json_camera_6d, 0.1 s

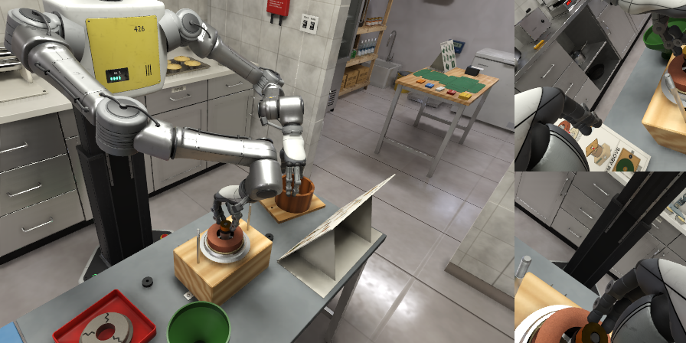R -89 147 938, -10 83 56, -72 -44 53, 30, tips 15 26 134, 26 72 136, 7 72 135, -11 43 71. L 93 30 1053, -10 83 55, -20 -56 80, 104, tips 9 10 133, 26 -113 135, 7 -113 135, -11 -43 72. Base. Camera 865, 10 -83 -56
{"right": {"position": [-0.089, 0.147, 0.938], "rotation": [-0.684, 0.349, -0.640, -0.722, -0.443, 0.531], "gripper": 0.030, "thumb": [0.015, 0.026, 0.134], "index": [0.026, 0.072, 0.136], "middle": [0.007, 0.072, 0.135], "ring": [-0.011, 0.043, 0.071]}, "left": {"position": [0.093, 0.030, 1.053], "rotation": [-0.974, 0.031, -0.225, -0.203, -0.561, 0.802], "gripper": 0.104, "thumb": [0.009, 0.010, 0.133], "index": [0.026, -0.113, 0.135], "middle": [0.007, -0.113, 0.135], "ring": [-0.011, -0.043, 0.072]}, "base": [0.000, 0.000, 0.000]}

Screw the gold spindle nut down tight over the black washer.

{"right": {"position": [-0.089, 0.147, 0.938], "rotation": [-0.754, 0.301, -0.584, -0.650, -0.477, 0.592], "gripper": 0.024, "thumb": [0.015, 0.034, 0.133], "index": [0.025, 0.068, 0.135], "middle": [0.007, 0.070, 0.134], "ring": [-0.011, 0.044, 0.071]}, "left": {"position": [0.093, 0.030, 1.053], "rotation": [-0.974, 0.032, -0.225, -0.203, -0.562, 0.802], "gripper": 0.104, "thumb": [0.008, 0.011, 0.133], "index": [0.026, -0.113, 0.135], "middle": [0.007, -0.113, 0.135], "ring": [-0.011, -0.043, 0.072]}, "base": [0.000, 0.000, 0.000]}
